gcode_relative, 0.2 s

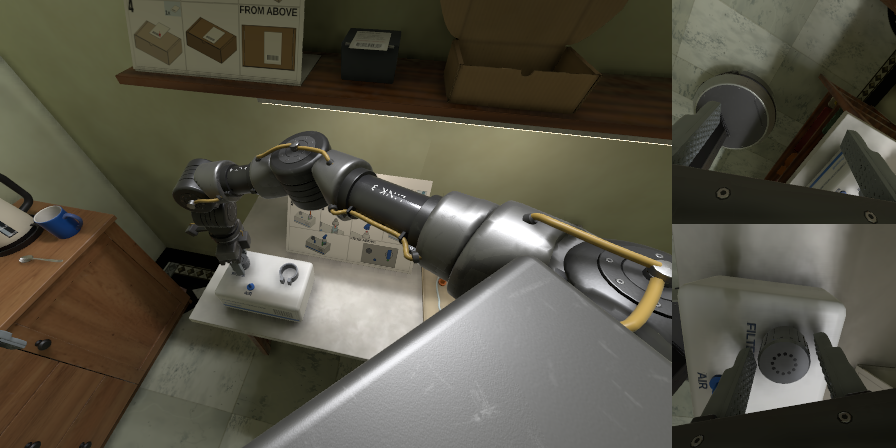R 588 -12 119, 0 0 -100, 92 -39 0, 54. L 418 354 322, 0 0 -100, 91 -43 0, 110. Base. Head -31 50. Camera 116 -40 750, 55 -33 -77, -51 -86 0

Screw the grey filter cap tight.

T1 G91 G1 X0.0 Y0.0 Z0.0 A0.0 B0.0 C21.2 S53.8
